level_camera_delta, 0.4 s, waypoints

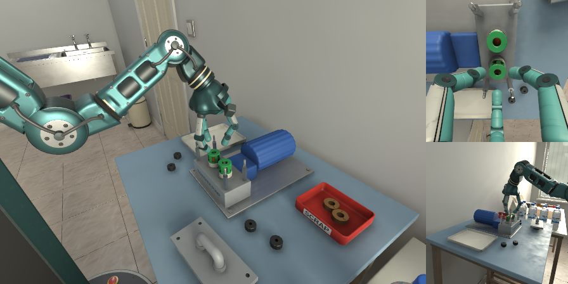R -19 300 490, 0 100 0, -100 0 2, 41, tips 0 -29 153, 25 15 152, -25 14 153. Base. Camera 435, -3 52 85, 100 6 0

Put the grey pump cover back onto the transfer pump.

R500476494501501501522t500487500i511506500m488507500 B500500500
